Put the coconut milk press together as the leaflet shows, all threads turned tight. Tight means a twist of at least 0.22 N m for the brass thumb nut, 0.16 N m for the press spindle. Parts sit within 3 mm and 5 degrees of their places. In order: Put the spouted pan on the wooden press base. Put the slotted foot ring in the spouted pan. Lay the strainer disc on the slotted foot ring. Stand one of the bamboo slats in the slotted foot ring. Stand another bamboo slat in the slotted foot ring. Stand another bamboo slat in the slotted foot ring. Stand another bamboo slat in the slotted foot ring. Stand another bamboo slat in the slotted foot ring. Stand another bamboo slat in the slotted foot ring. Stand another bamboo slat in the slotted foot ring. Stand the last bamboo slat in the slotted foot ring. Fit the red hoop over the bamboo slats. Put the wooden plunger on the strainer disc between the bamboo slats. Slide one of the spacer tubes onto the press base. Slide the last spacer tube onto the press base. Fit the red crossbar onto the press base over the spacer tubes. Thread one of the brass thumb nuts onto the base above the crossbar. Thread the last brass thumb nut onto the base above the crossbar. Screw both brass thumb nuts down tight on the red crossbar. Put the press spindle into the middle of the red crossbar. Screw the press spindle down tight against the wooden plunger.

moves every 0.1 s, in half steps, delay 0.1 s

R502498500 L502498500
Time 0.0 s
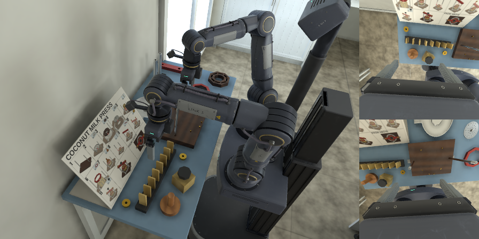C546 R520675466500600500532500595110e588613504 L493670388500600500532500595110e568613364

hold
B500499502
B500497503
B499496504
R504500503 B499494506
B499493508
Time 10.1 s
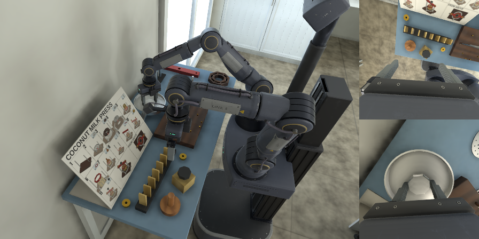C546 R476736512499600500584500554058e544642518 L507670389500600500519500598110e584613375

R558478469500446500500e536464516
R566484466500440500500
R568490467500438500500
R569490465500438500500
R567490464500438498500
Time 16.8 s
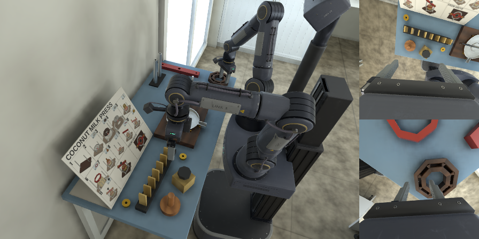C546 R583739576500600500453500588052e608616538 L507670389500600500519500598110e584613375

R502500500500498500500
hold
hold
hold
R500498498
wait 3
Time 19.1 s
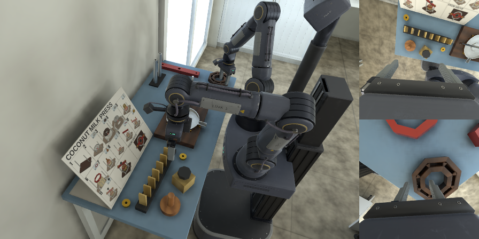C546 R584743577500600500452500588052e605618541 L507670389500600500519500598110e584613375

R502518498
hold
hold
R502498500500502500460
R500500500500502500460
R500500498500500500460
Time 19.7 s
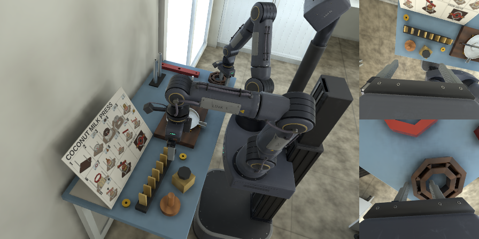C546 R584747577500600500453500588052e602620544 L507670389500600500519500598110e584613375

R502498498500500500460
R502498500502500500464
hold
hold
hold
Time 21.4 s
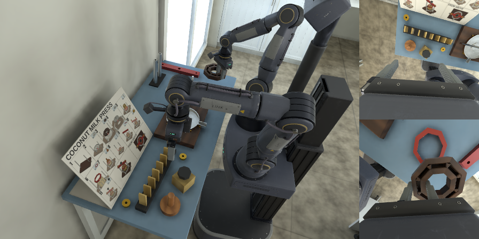C546 R570716553500600501453499588033e625612524 L507670389500600500519500598110e584613375

R455414419
R453412419
R453412419e502502502
R453416419
R450424413
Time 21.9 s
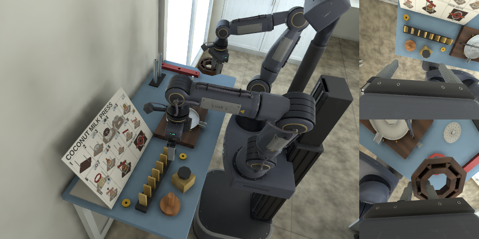C546 R556690530500600501454499589033e632614523 L507670389500600500519500598110e584613375

R446440408
R443464403
R442484399
R440496395
R439498393498502502500
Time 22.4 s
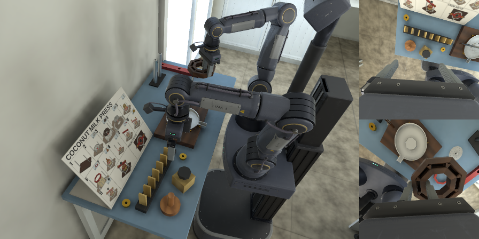C546 R540682504500600501454500589033e613613531 L507670389500600500519500598110e584613375

R445500402
R455502418
R466516438
R477536458
R485570471
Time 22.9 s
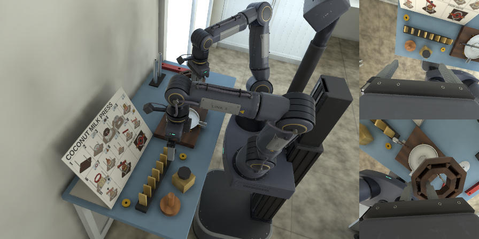C546 R529684484500600500455500589033e593615531 L507670389500600500519500598110e584613375

R489598480
R490616484
R492620487
R494614487
R496608487
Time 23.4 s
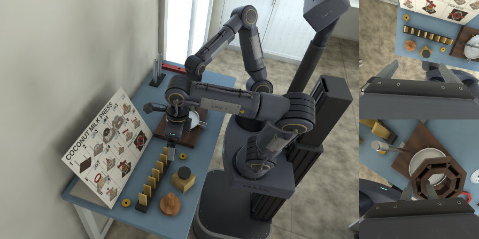C546 R526713479500600499455501589033e578619529 L507670389500600500519500598110e584613375

R499584492e445528491
R500556498
R502526500
hold
R502498500
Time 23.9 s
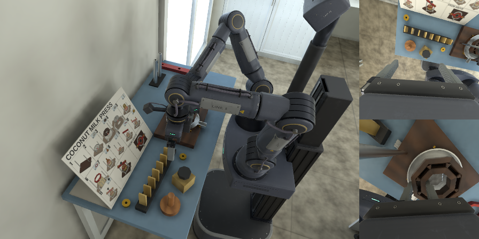C546 R525730477500600499455501589033e565625527 L507670389500600500519500598110e584613375

R502498502502502500500
hold
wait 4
R502496502
hold
hold
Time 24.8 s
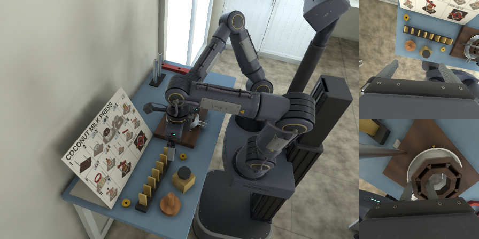C546 R525730477500600500456500590033e566625526 L507670389500600500519500598110e584613375

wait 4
R502502500
R500506500
R500508500
R502508500
R502510500
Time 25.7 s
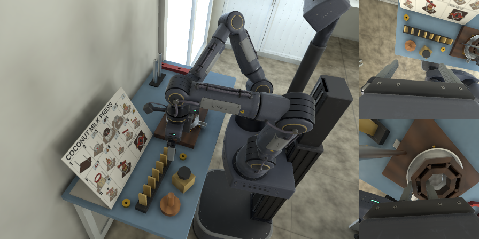C546 R525731477500600500456500590033e565626526 L507670389500600500519500598110e584613375

R502510500
R502510500
R502508500
R502508500
R502510500
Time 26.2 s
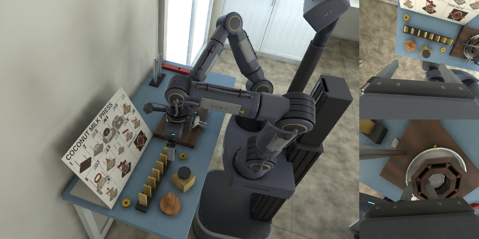C546 R525734477500600500456500590033e562627525 L507670389500600500519500598110e584613375

R500510500
R500508500
R502510500
R504510503
R502510500
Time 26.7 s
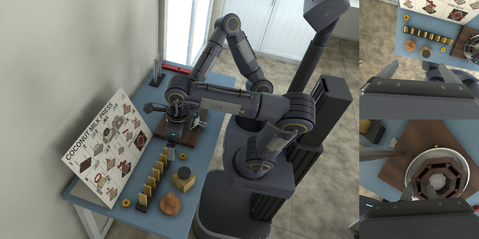C546 R525737477500600500456500590033e561628525 L507670389500600500519500598110e584613375

R502504500
R502502500
hold
hold
R502498500
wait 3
R502500500500500500510
hold
hold
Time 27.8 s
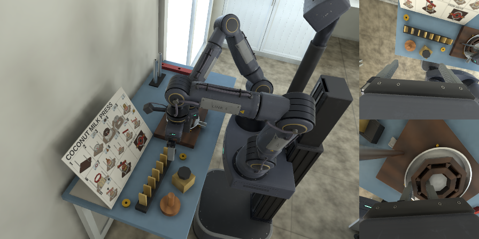C546 R525738477500600500456500590033e560628525 L507670389500600500519500598110e584613375

hold
hold
hold
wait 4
R502478502
R501460506
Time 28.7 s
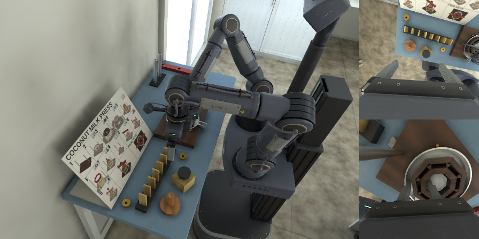C546 R525738477500600500456500590043e561628525 L507670389500600500519500598110e584613375

R497456520500506500500
R491462539500512500500
R483460566500520500500
R479456590500526500500
R476458606500528500500
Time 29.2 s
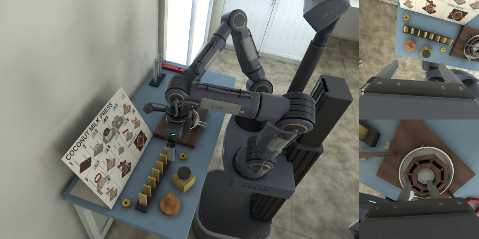C546 R522727488500600500466500594043e572623532 L507670389500600500519500598110e584613375

R473460613500532500500
R471474615500534500500
R470488619500534500497
R473512615500532500500
R473532613502532500495
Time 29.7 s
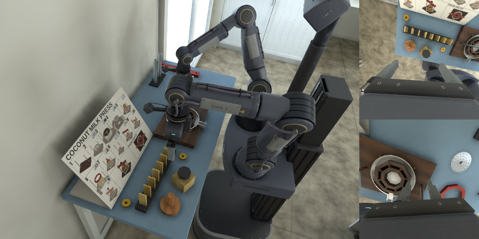C546 R515720516500600499492501600043e580622538 L507670389500600500519500598110e584613375

R472550607502530500500e474532534
R473560601502530500497
R478562596500528500500
R480556584500524502500
R483544566502520502500
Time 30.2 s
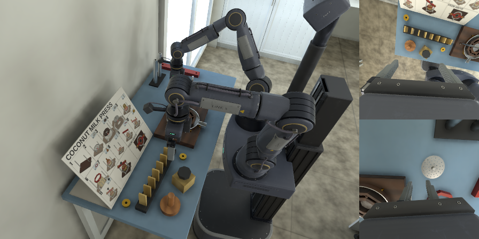C546 R507735547500600499523501597035e572633548 L507670389500600500519500598110e584613375

R489530545502514502500
R496514524
hold
hold
hold
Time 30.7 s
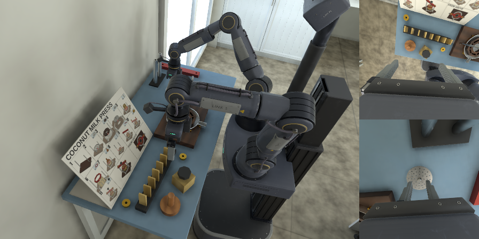C546 R505740556499600499531501595035e569637550 L507670389500600500519500598110e584613375

hold
hold
R500498498
hold
R500498498
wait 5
R502514500500500498500
R502530502
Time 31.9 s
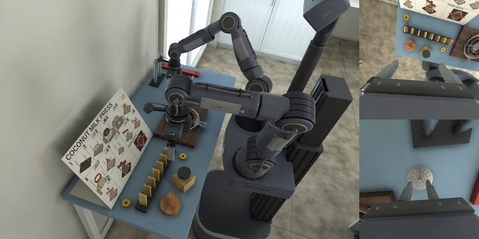C546 R505740556499600500531500595035e569637550 L507670389500600500519500598110e584613375

R502536502
R504530503500502500500
R504518501
hold
hold
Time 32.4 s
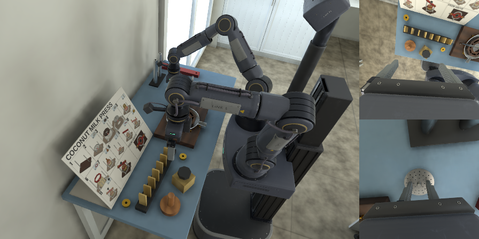C546 R505748556500600500532500595035e566640551 L507670389500600500519500598110e584613375

R500498500500500500465
hold
R502498498
hold
hold
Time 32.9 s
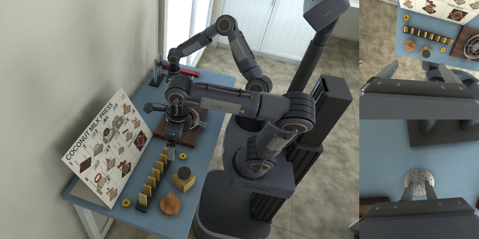C546 R505748556501600500532500595016e566640551 L507670389500600500519500598110e584613375

hold
hold
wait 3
R501478496
R502454490
R505440470
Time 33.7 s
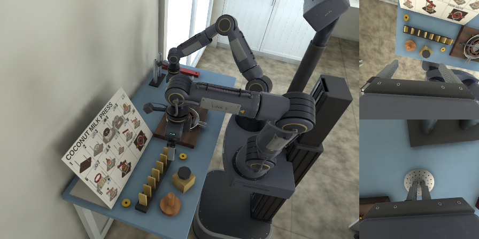C546 R505747556501600500532500595011e566639551 L507670389500600500519500598110e584613375

R507434446
R504418426
R504412414
R503422411
R499436411500500500500e510478473
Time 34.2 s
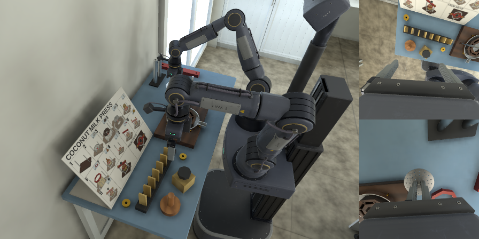C546 R506727541500600500532500595011e573629543 L507670389500600500519500598110e584613375

R499464411
R502488405
R510506392
R522512378
R539516385
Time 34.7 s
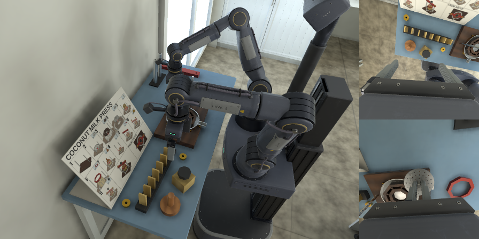C546 R506720511500600500532500595011e571624533 L507670389500600500519500598110e584613375

R554518393
R558516420
R550514445500500500500
R531522473
R514528488
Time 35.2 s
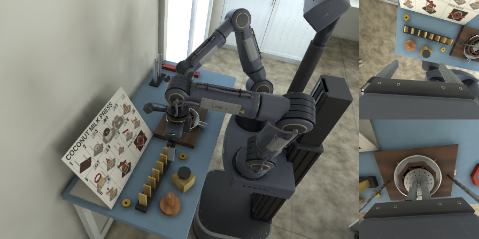C546 R518724489500600500532499595011e571622526 L507670389500600500519500598110e584613375

R507520497
hold
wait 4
R502498502
hold
R502498502
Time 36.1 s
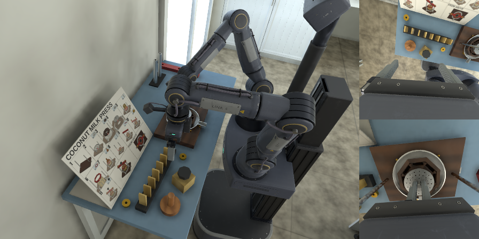C546 R520728488500600500532500595011e569622525 L507670389500600500519500598110e584613375

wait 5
R502500500
R502506500
R502510500
R502510500
R502510500500498500500
